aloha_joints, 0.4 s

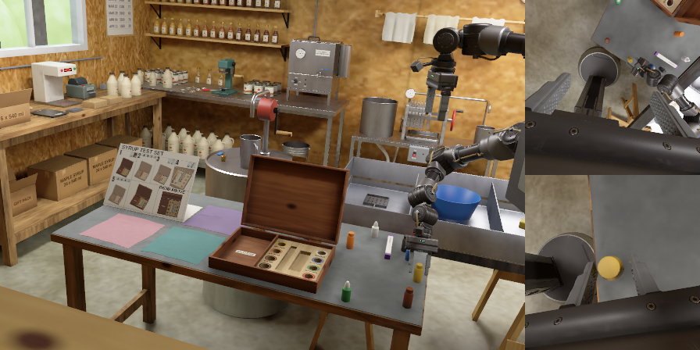R joints 39 57 -82 115 -34 -17 -134, 363 -209 44, 14 55 -82, 97 -24 0, 45. L joints 159 -17 -138 70 -19 83 -154, 452 -70 654, 0 0 -100, 0 -100 0, 110. Torso joints 859. Base. Camera 956 1395 924, 0 -95 -32, -100 -2 6
[2.781, -0.295, -2.403, 1.221, -0.325, 1.455, -2.680, 1.00, 0.682, 0.992, -1.434, 2.002, -0.589, -0.295, -2.339, 0.41, 0.859, 0.000, 0.000, 0.000]

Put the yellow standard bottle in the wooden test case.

[2.781, -0.295, -2.403, 1.221, -0.325, 1.455, -2.680, 1.00, 0.682, 0.992, -1.433, 2.001, -0.590, -0.293, -2.339, 0.35, 0.859, 0.000, 0.000, 0.000]
